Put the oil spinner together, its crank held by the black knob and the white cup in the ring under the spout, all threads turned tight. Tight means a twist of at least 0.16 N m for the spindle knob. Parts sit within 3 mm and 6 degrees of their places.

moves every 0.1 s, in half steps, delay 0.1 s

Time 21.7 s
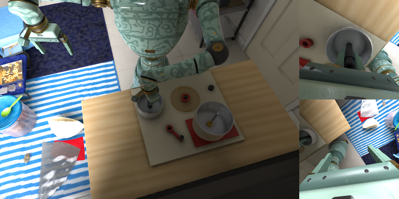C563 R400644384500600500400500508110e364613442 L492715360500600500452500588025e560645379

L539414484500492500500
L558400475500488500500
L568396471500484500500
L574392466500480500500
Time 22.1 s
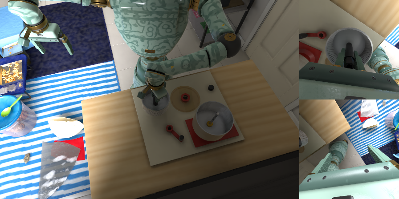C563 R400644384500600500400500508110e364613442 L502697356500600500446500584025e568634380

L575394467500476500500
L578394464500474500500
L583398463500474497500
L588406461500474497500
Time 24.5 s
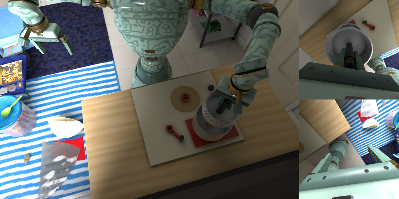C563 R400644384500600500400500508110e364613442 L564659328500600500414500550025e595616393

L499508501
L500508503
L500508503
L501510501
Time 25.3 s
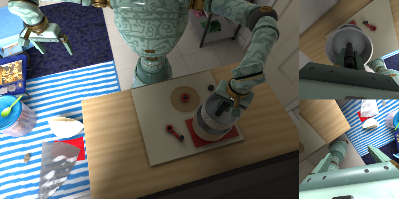C563 R400644384500600500400500508110e364613442 L564664328500600500413500550025e595618393

L500498500
L500498500
hold
L500498503
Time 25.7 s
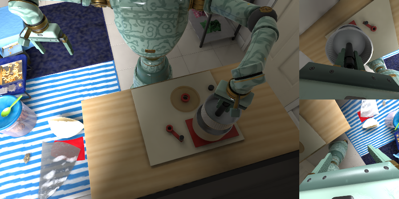C563 R400644384500600500400500508110e364613442 L564664328500600500413500550025e595618393

hold
hold
hold
hold
L500496503499498501500
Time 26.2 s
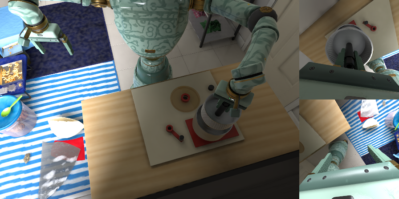C563 R400644384500600500400500508110e364613442 L564664328500600500413500550025e595618393

L500498503
L500500503500500500500
hold
L499498501
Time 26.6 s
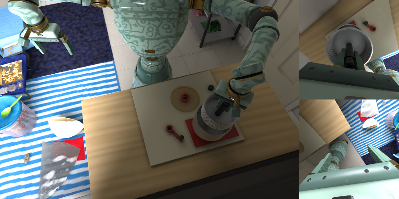C563 R400644384500600500400500508110e364613442 L564664328500600500413500549025e596618393

hold
L499496499
L501498499
L503498500
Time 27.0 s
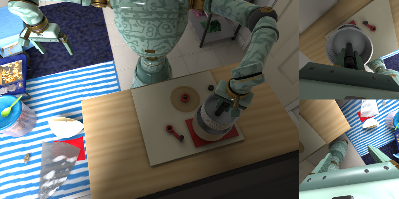C563 R400644384500600500400500508110e364613442 L564664328500600500413500549025e595618393

L503498503
L501496504
hold
L499498501
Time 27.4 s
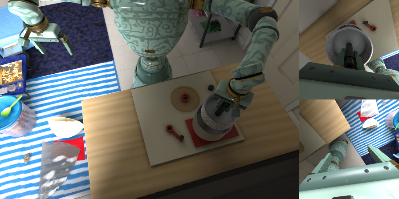C563 R400644384500600500400500508110e364613442 L564664328500600500413500549025e596618393

L499502499
L500506500
L501506501
L500504503
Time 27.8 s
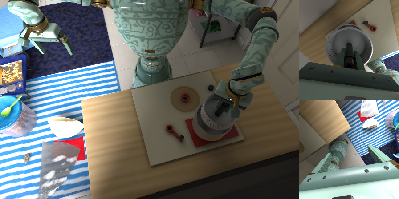C563 R400644384500600500400500508110e364613442 L564665328500600500413500549025e595619393

hold
hold
L500522500
L500550500
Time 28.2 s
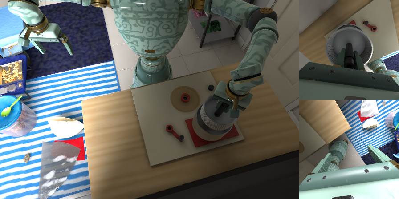C563 R400644384500600500400500508110e364613442 L564666328500600500413500549025e596619393

L501572501
L501578501
L501578501
L501572501
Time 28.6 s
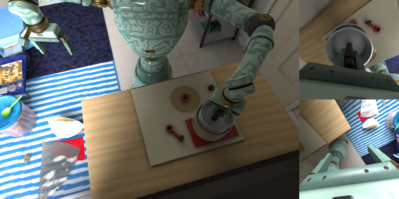C563 R400644384500600500400500508110e364613442 L564680328500600500413500549025e597626392

L501556501
L501534501
L501522501
L501514501
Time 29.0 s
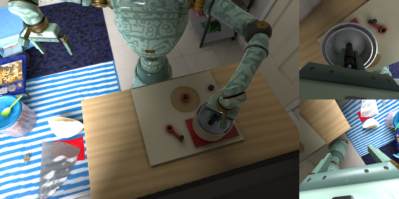C563 R400644384500600500400500508110e364613442 L564693328500600500413500549025e598632392

L501506501
hold
hold
hold
L501504501501500501490
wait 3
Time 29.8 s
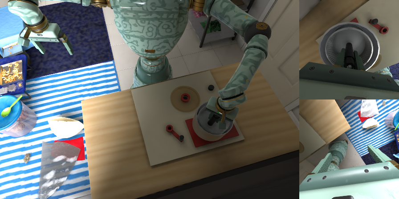C563 R400644384500600500400500508110e364613442 L564694328500600500413500549025e598633392

hold
hold
L500498500500500500500
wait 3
L501500501500500500515
hold
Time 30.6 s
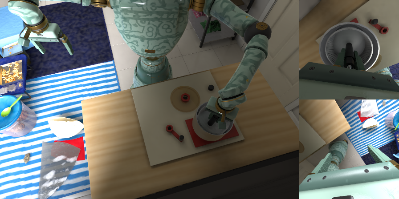C563 R400644384500600500400500508110e364613442 L564694328500600500413500549025e598633392

hold
hold
L500490500500500500538
L500472500
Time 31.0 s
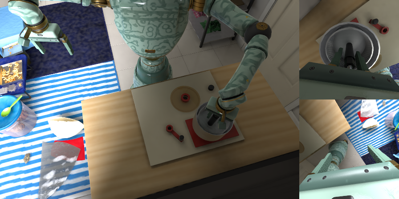C563 R400644384500600500400500508110e364613442 L565694328500600500413500549040e598633392

L500452503
L500438503
L501438504
L501448507
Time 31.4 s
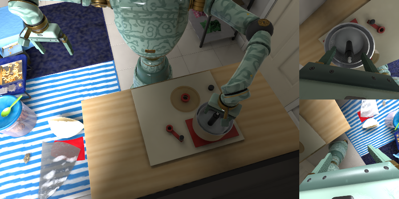C563 R400644384500600500400500508110e364613442 L565686328500600500413500549078e598629393

L499460523501498501500
L496472552501496501500
L490486582500494500500
L479508602501490499500
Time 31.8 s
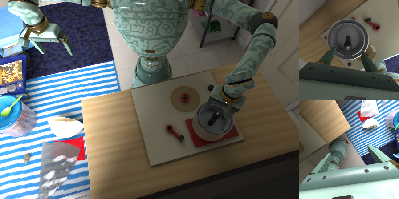C563 R400644384500600500400500508110e364613442 L564677333500600500412500548078e602625396

L466534609501488499500
L455558600503486500500
L450576588501484501500
L447588575501484501500
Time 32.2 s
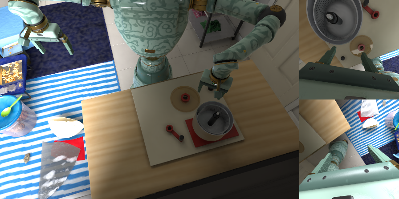C563 R400644384500600500400500508110e364613442 L557683354501600499409501541078e611626404

L446594562501486501500
L448590547501488501500
L456582535501490501500
L463568522501494501500
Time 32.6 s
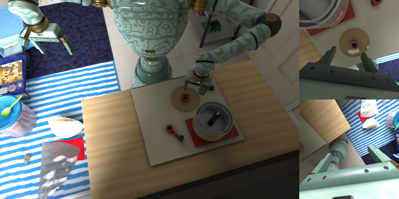C563 R400644384500600500400500508110e364613442 L546702367501600499405501531078e609633401

L475556514501496501500
L485538508
L493524504
L497510503
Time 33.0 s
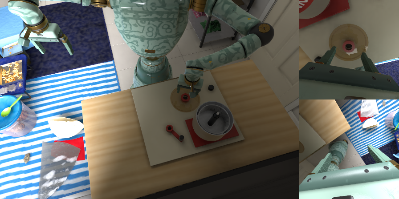C563 R400644384500600500400500508110e364613442 L541714371500600500404500528078e605639397

hold
hold
hold
hold
L504520502
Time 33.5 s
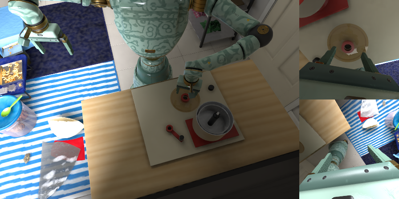C563 R400644384500600500400500508110e364613442 L540716371500600500404500528078e605640397

L508542503
L507552505
L503548503
L501538501e494514497
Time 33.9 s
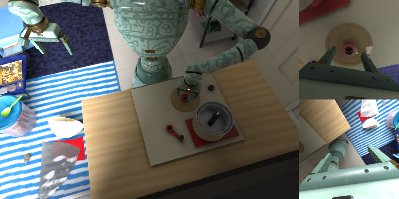C563 R400644384500600500400500508110e364613442 L541724371500600500404500528078e605644397

L500524503
L499510501
hold
hold
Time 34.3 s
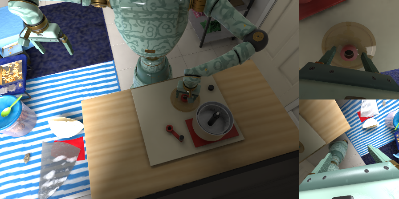C563 R400644384500600500400500508110e364613442 L541729372500600500404500528078e603646397

L501500501500500500461
hold
hold
L500498500
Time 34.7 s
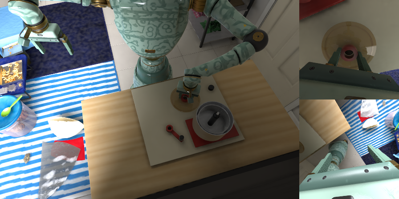C563 R400644384500600500400500508110e364613442 L541729372500600500404500528048e604646397

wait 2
L501474501
L501448501
L500418500500502500500
L499394499500504500500
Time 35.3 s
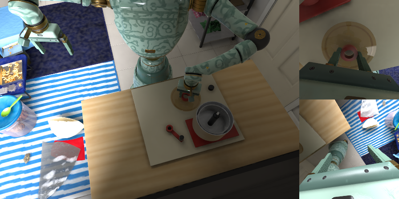C563 R400644384500600500400500508110e364613442 L542724372500600500404500528048e605643397

L499380496500508500500
L499372493500510500500
L499372487501512499500
L503374479500512497500
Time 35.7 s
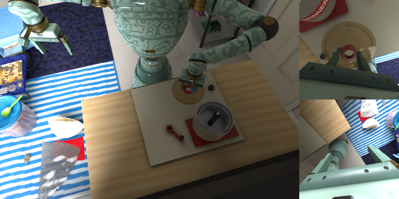C563 R400644384500600500400500508110e364613442 L541700370499600500405500532048e607631399

L509386462499512499500
L517398447500512500500
L529416425500512500500
L542440409500512500500
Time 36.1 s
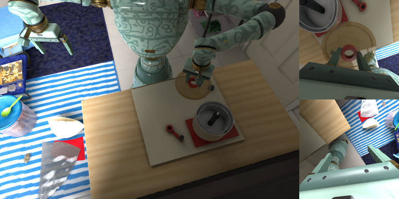C563 R400644384500600500400500508110e364613442 L543676363500600500409500540048e605619400

L555464399500510500500
L561482397499510499500
L559496410497508500500
L555506421497506500500
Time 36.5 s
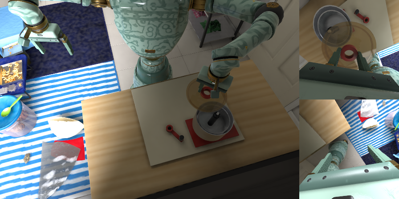C563 R400644384500600500400500508110e364613442 L554667343500600501412499548048e601618397

L543512440
L532518455
L518526473
L508534490
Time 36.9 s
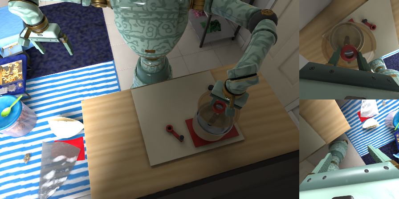C563 R400644384500600500400500508110e364613442 L563669329499600501414499550048e597622393

L501538499499502499500
L501538501
L501532501
L500524503
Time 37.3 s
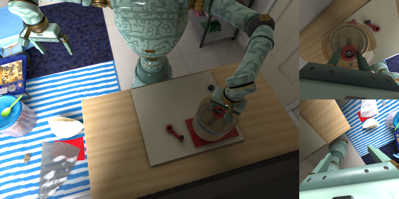C563 R400644384500600500400500508110e364613442 L564677328500600500414500551048e597626392

L499512501
L499504501
hold
hold
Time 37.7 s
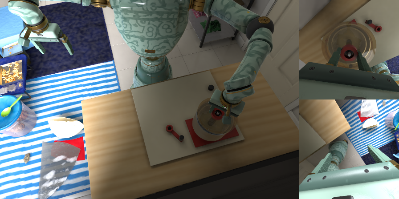C563 R400644384500600500400500508110e364613442 L564680328500600500414500551048e597628392

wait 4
L501500501
L501502501
L500506503
L500508503
L501510501
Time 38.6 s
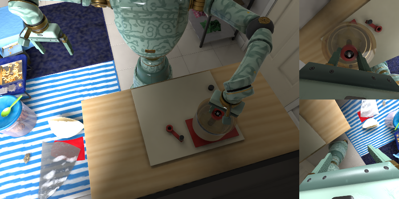C563 R400644384500600500400500508110e364613442 L564681328500600500414500551048e598628392

L500510500
L500510500
L499510501
L499508501
